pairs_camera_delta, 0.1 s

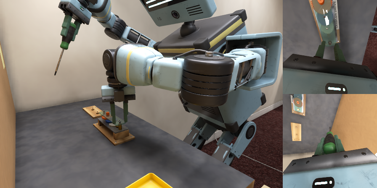R -269 -216 642, -29 96 -4, -37 -15 -92, 29. L -77 89 623, 2 97 25, 98 -7 18, 30. Base. Camera 322, -2 -97 -25

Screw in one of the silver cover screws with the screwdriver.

R: position x=+8 y=+6 z=+4 rotation rx=+2.4 ry=-4.6 rz=-1.2 grip=-28 | L: position x=+4 y=-20 z=-8 rotation rx=+1.4 ry=-1.6 rz=+0.2 | base forward=+0 left=+0 turn_left=+0.0
